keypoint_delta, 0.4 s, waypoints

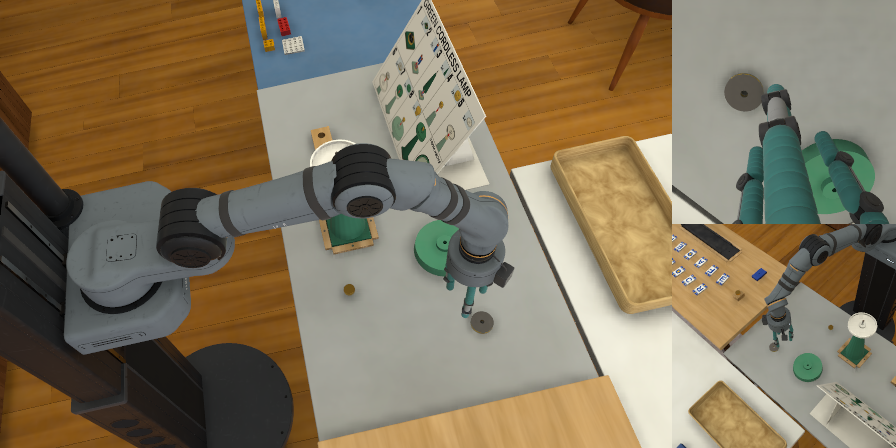R 159 1154 527, -1 100 0, -93 0 -36, 61. Camera 1244, -8 85 52, 100 10 0

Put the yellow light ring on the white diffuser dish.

R533545471504498501504500501
